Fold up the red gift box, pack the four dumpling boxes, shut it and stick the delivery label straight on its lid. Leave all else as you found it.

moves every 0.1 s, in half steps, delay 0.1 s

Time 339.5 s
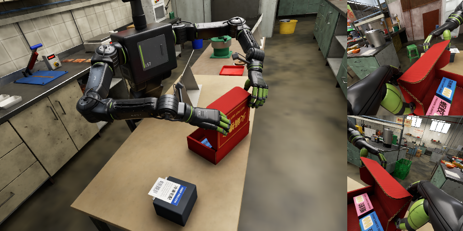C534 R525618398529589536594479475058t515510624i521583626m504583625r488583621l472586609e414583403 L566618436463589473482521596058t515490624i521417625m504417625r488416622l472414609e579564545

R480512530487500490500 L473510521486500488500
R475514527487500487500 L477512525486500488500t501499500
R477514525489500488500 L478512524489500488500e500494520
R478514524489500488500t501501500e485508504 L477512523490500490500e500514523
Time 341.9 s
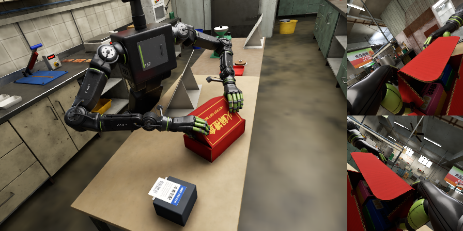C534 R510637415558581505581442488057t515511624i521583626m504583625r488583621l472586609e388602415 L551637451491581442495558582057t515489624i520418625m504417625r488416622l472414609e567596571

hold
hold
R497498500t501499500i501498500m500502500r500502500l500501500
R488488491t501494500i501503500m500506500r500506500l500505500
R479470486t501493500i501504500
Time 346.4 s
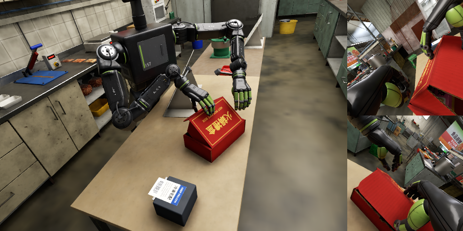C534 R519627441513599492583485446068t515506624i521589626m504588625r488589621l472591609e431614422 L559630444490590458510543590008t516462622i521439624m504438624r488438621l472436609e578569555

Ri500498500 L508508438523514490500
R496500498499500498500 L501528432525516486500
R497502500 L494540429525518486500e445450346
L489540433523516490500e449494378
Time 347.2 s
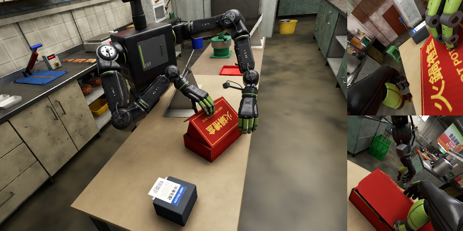C534 R519627441515598490583482446069t516504624i521588625m504588625r488589621l472591609e430614422 L558643419496599490535511593015t515468624i521438625m504438625r488438621l472436609e564548503

R498502501499500498500 L487530500502502499500e500530497
L490526510e506526505
R500502500499500498500 L490526513e508526507
R505506494 L493516508e505520504
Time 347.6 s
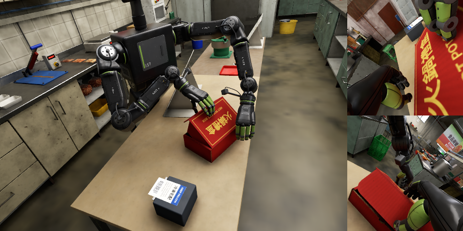C534 R519628441516598490582481446069t515505624i521588625m504588625r488589621l472591609e430615422 L556650419497600492536508593015t515468624i521438625m504438625r488438621l472436609e563555500

R510512487501500502500 Le501508502
R514514482505500506500
R515514481506500511500
R518512481508500514500t498503501 L498498501
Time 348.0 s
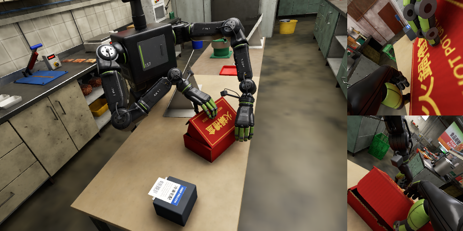C534 R521630439514599491583484446070t516503624i521588625m504588625r488589621l472591609e430614422 L555652419497600492536509593015t515468624i521438625m504438625r488438621l472436609e564557500

R518510481509500516500t498504501i500499500
R512504489507500510500t498505501
Rt499505500m500499500r500494500l500495501
Rt500509500i500496500m500498500
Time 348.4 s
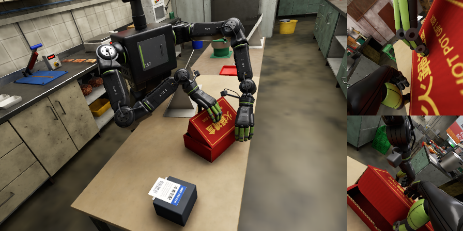C534 R524632435504600497584495445072t515502625i521588625m504588625r488589621l472591609e435612422 L555652419497600492536509593015t515468624i521438625m504438625r488438621l472436609e564557500

hold
hold
R498502501m500498500r500499500l500499500
L498496501
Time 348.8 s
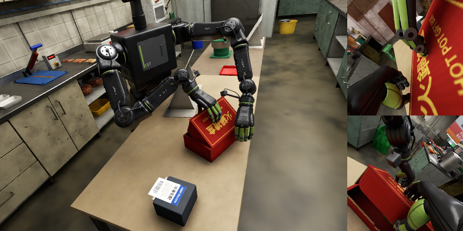C534 R524632435505600497584495445068t515504625i521588625m504587625r488583621l472585610e435612421 L555652419497600492536509593015t515468624i521438625m504438625r488438621l472436609e564557500

Rt500506500m500499500
Rt500504500i500497500
Rt500502500i500498500
Rt500501500m500501500
Rt500501500i500499500
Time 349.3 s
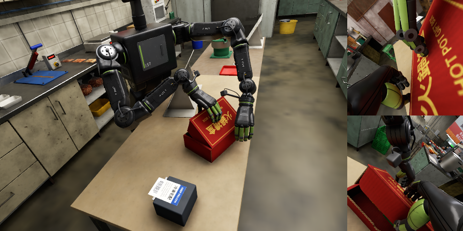C534 R524632435505600497584494445068t515505624i521588625m504587625r488583621l472585610e435612421 L555652419497600492536509593015t515468624i521438625m504438625r488438621l472436609e564557500

Rt500501500
hold
Rt500501500
hold
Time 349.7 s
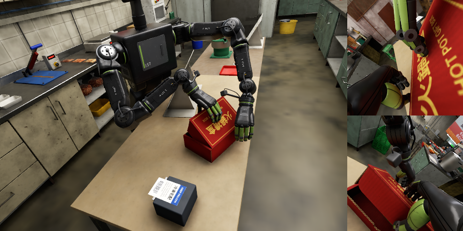C534 R524632435505600497584495445070t516503624i521589625m504588625r488583621l472585610e435612421 L555652419497600492536509593015t515468624i521438625m504438625r488438621l472436609e564557500

hold
hold
R497502502499500498500
R495508504495500494500
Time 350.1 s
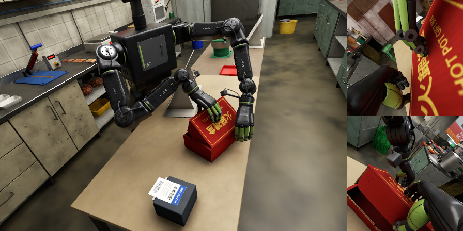C534 R524632435505600497584495445071t516502624i521589625m504588625r488583621l472585610e435612421 L555652419497600492536509593015t515468624i521438625m504438625r488438621l472436609e564557500

R492516506492500489500
R489520508491500484500
R489522508489500483500
R489522508489500483500i500499501 L498498501
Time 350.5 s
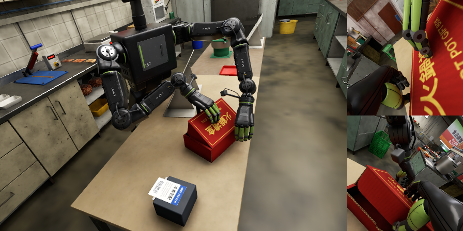C534 R523635436514599491582484446072t516501624i521588625m504588625r488583621l472585610e430615423 L555652419497600492536509593015t515468624i521438625m504438625r488438621l472436609e564557500

R490522507489500486500
R492522506490500487500
R492522506492500489500t499505501i500498500m500499500
R495514504497500492500t499508501i500496500m500498500
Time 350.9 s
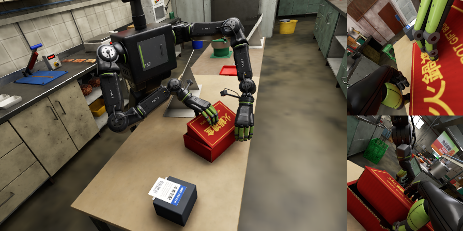C534 R522639437523596485580472447073t516501624i521589626m504588625r488583621l472585610e424619425 L555652419497600492536509593015t515468624i521438625m504438625r488438621l472436609e564557500

Rt499510501i500495500m500497500
R497504500500500500500
hold
Rm500497500
